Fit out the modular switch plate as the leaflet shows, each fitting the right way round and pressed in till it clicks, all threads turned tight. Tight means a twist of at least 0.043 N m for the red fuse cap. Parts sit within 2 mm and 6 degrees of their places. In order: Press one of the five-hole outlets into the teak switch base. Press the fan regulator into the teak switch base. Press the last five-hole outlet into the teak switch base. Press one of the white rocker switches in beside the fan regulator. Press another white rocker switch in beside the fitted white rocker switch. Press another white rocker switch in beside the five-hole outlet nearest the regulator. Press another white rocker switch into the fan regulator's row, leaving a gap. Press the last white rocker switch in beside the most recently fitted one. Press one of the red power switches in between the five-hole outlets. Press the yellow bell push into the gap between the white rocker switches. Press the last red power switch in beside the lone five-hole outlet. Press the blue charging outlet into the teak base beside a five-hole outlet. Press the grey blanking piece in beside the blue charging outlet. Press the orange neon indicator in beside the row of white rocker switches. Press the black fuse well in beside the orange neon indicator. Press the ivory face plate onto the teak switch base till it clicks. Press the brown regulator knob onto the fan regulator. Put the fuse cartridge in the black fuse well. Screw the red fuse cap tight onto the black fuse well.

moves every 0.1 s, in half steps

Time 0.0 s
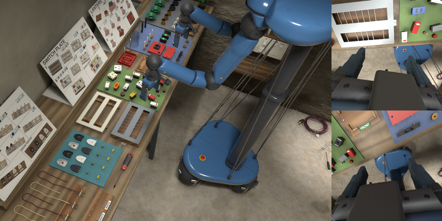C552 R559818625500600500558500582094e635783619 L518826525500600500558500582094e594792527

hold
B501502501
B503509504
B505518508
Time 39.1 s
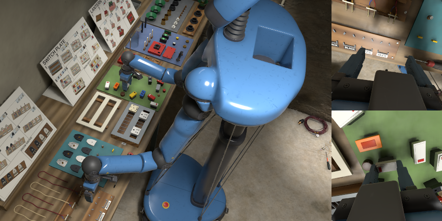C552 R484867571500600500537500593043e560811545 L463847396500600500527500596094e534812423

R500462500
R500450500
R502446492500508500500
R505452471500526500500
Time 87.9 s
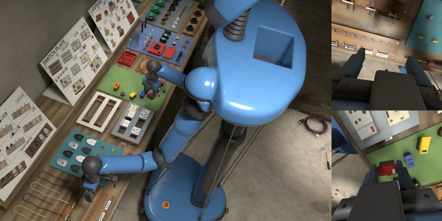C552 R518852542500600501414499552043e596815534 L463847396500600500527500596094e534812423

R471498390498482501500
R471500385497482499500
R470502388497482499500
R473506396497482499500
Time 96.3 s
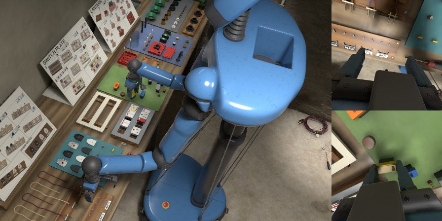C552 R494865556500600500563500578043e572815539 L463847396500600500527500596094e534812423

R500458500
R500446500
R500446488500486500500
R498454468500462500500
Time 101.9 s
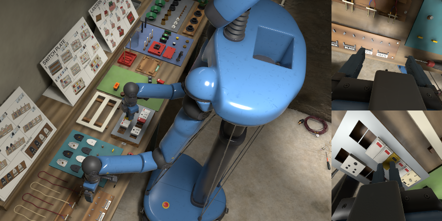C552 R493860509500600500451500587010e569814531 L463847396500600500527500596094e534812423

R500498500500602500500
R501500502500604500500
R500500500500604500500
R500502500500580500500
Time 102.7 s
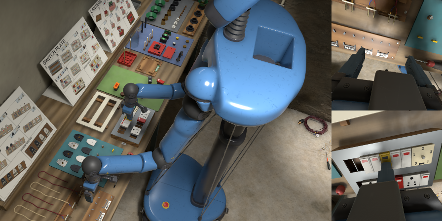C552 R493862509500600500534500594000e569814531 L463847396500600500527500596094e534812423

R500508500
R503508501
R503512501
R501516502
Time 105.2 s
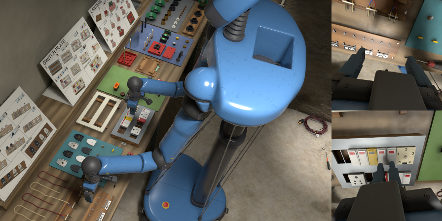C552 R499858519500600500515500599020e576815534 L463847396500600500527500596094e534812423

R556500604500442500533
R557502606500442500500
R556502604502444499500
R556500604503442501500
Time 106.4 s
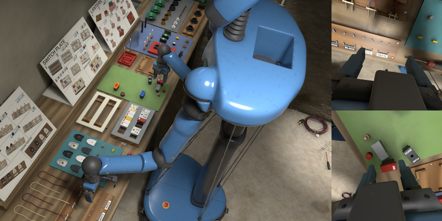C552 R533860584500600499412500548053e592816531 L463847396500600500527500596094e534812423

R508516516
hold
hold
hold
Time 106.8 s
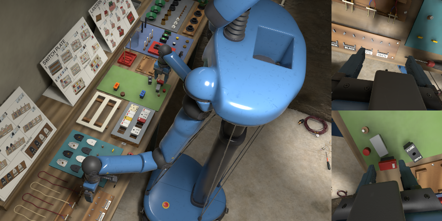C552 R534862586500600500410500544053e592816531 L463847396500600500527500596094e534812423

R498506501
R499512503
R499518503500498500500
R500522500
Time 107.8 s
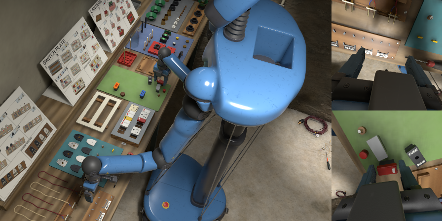C552 R534867586500600500410500544053e592816531 L463847396500600500527500596094e534812423

R500500500500500500480
hold
hold
hold
hold
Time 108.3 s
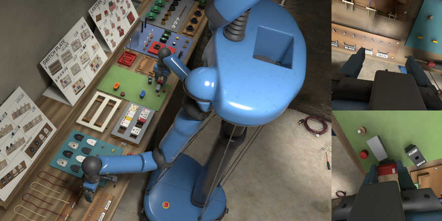C552 R534867586500600500410500543043e592816531 L463847396500600500527500596094e534812423

hold
R500496500
R500482500
R500466500
R500454500
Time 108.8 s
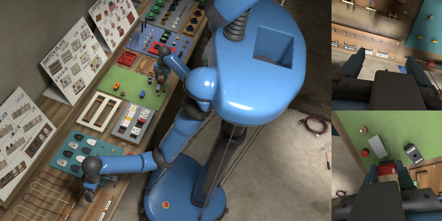C552 R534864586500600500410500544043e591816531 L463847396500600500527500596094e534812423

R500446496
R493450474
R482458447
R474476419500498500500
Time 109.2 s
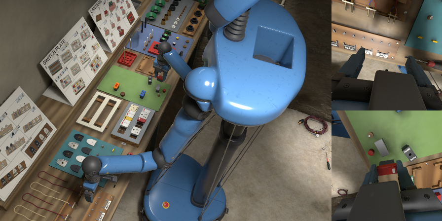C552 R532853580500600500410500544043e592816531 L463847396500600500527500596094e534812423

R466492400500496500500
R465500391
R464502390498496501500
R464502390
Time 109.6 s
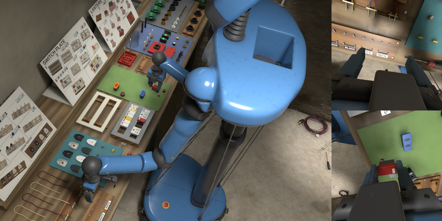C552 R525852557500600501409500541043e597815532 L463847396500600500527500596094e534812423

R464502390498496501500
R464502390
R464500390497498499500
R464500390497496499500
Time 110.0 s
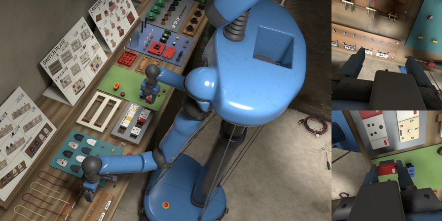C552 R517852533500600501408499539043e593816536 L463847396500600500527500596094e534812423

R464500390
R461500389498496501500
R461500389
R464500390497498499500
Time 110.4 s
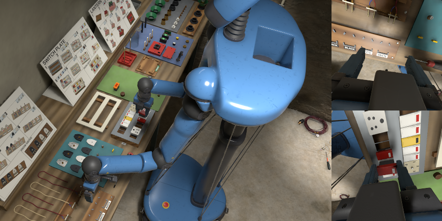C552 R510852512500600502407499536043e581816534 L463847396500600500527500596094e534812423

R464500390497496499500
R466504396
R469506408498498501500
R476510434498498501500
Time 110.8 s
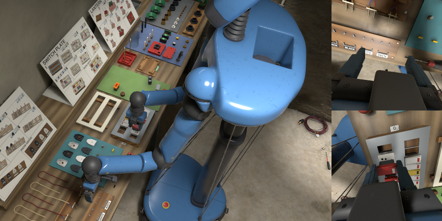C552 R502853486500600501406500534043e569813525 L463847396500600500527500596094e534812423

R488514463
R495510484
hold
hold
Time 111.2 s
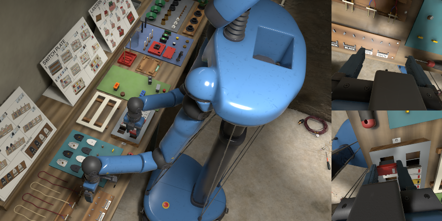C552 R500855481500600500406500534043e566813523 L463847396500600500527500596094e534812423

hold
hold
R500504500
R500508500
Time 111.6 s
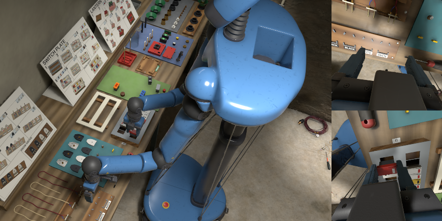C552 R500855482500600500406500534043e566813523 L463847396500600500527500596094e534812423

R500510500
R500510500
R500510500500498500500
R500510500
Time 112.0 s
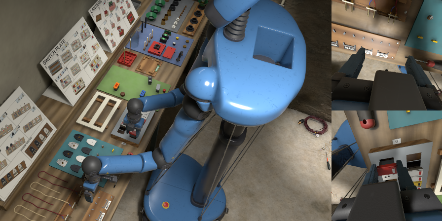C552 R500857481500600500406500533043e567813523 L463847396500600500527500596094e534812423

R500510500
R500512500
R501512502
R501510502
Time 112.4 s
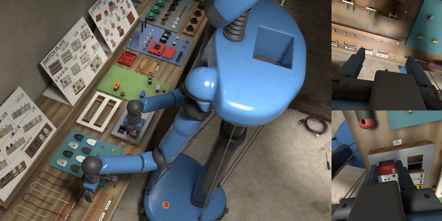C552 R500860481500600500406500533043e567813523 L463847396500600500527500596094e534812423

R500510500
R500510500
R500510500
R500510500
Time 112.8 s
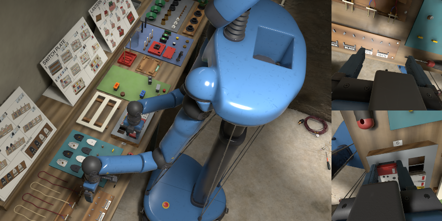C552 R500862482500600500406500533043e567813523 L463847396500600500527500596094e534812423

R500510500
R500510500
R500510500
R500508500
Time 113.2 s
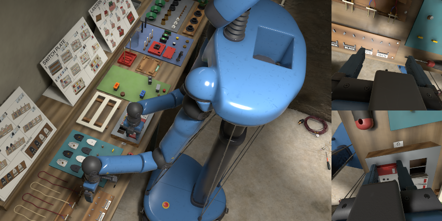C552 R500865481500600500406500533043e567813523 L463847396500600500527500596094e534812423

R501508502
R501512502
R501516502
R501520502
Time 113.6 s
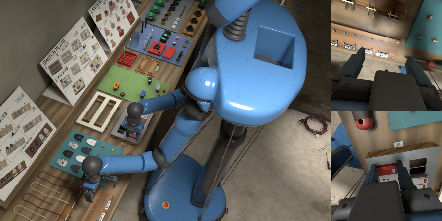C552 R500865481500600500406499533043e567813523 L463847396500600500527500596094e534812423

R501522502
R497500499
R498500501
hold
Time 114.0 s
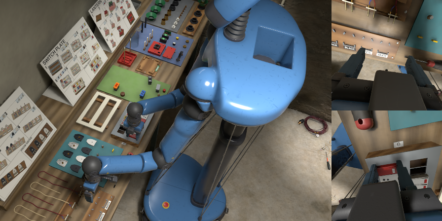C552 R500865481500600500406500533043e568813524 L463847396500600500527500596094e535812423

hold
hold
hold
R500500500500500500510
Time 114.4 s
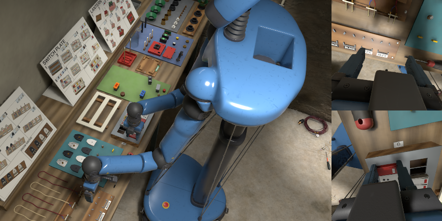C552 R500865481500600500406500533043e567813523 L463847396500600500527500596094e534812423

hold
hold
hold
R500498500
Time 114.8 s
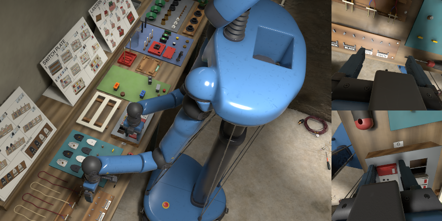C552 R500865482500600500406500533053e568813524 L463847396500600500527500596094e534812423

R500484500
R501466502
R504464521500512500500
R507476551500530500500
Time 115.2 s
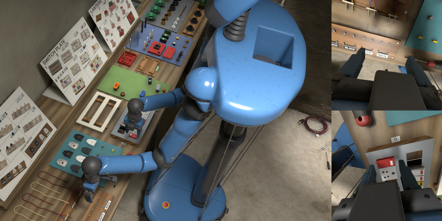C552 R500859485500600500408500540053e568813524 L463847396500600500527500596094e534812423

R511488583500548500500
R514496610500564500500
R516500623500570500500
R518500627502572499500
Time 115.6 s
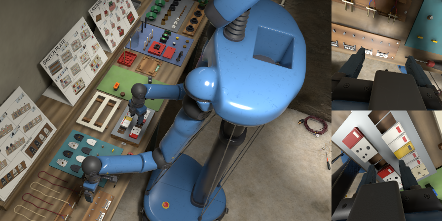C552 R503858509500600500437500578053e577815532 L463847396500600500527500596094e534812423

R517500625502572499500
R516500623502572499500
R517500625502574499500
R515500626503572501500
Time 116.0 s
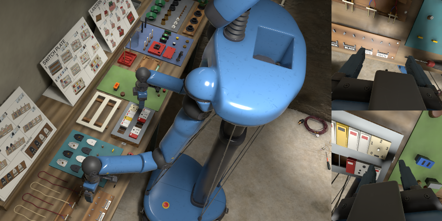C552 R507858537500600499488501599053e584816535 L463847396500600500527500596094e534812423

R515506619503568501500
R514510610502564499500
R511516586502550499500
R505522552503530501500
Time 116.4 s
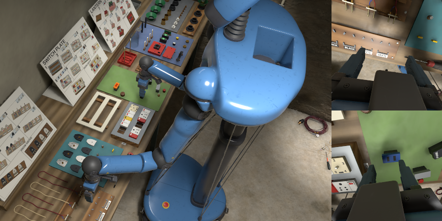C552 R510860556500600499527501596053e585816536 L463847396500600500527500596094e534812423

R502518525503514501500
hold
hold
hold
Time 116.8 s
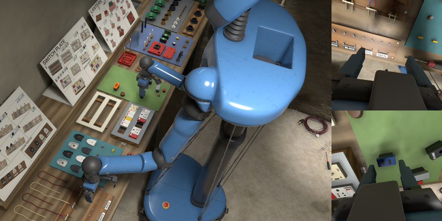C552 R510862559500600500533500594053e585816536 L463847396500600500527500596094e534812423

hold
R498506501
R498514501
R500520500
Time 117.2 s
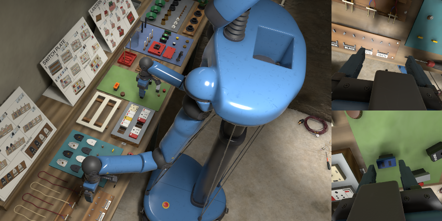C552 R510864560500600500533500594053e585816536 L463847396500600500527500596094e534812423

R500522500
R500516500
R500510500
hold
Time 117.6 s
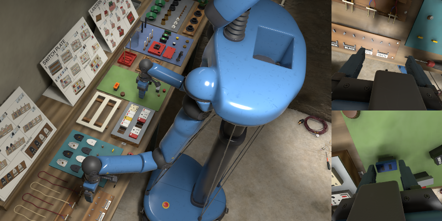C552 R510868560500600500533500594053e586816536 L463847396500600500527500596094e534812423

hold
hold
R500500500500500500481
hold
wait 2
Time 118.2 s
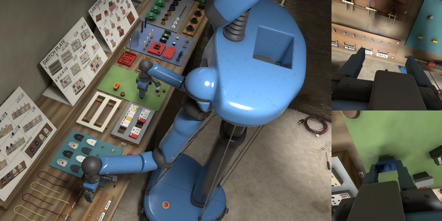C552 R509868560500600500533500594043e586816536 L463847396500600500527500596094e534812423

hold
hold
R502488499
R502466499
R500444486500488500500
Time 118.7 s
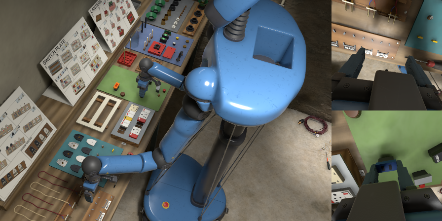C552 R510864559500600500533500594043e586816536 L463847396500600500527500596094e534812423

R497426459500468500500
R496436428499448498500
R494470402499428498500
R494494387499416498500
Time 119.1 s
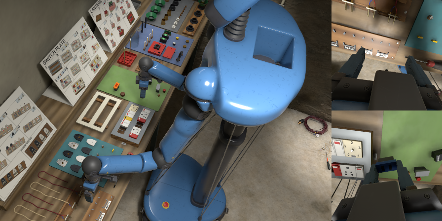C552 R509852545500600501496499600043e585816536 L463847396500600500527500596094e534812423

R495500382499412498500
R493500383497410499500
R493500383497410499500
R495504386498416501500
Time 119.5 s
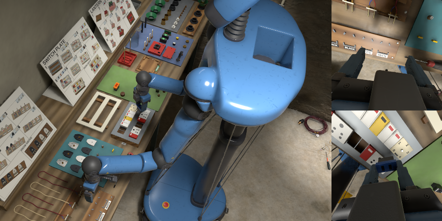C552 R507852519500600501434499575043e582816535 L463847396500600500527500596094e534812423

R495506393498422501500
R495510415497436499500
R496514446497458499500
R499512472498478501500
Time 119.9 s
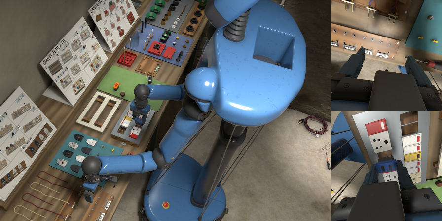C552 R506854501500600501407500537043e578815532 L463847396500600500527500596094e534812423

R501506490500492500500
hold
hold
hold
